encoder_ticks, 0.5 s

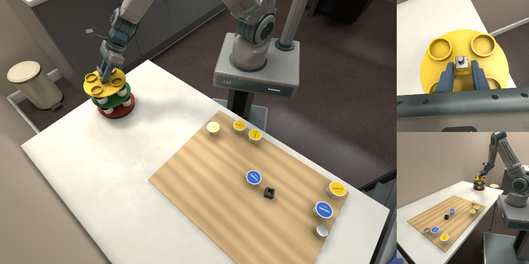R joints 36 36 -40 112 97 33 -102, 346 -531 174, 45 -45 -77, -71 -71 0, 27. Torso joints 484. Base. Camera 862 5 743, -52 -16 -84, -26 97 -3
2453,2456,1594,3321,3150,2422,886,27,484,0,0,2048

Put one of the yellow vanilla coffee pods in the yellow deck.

2452,2452,1592,3325,3149,2422,884,44,484,0,0,2048
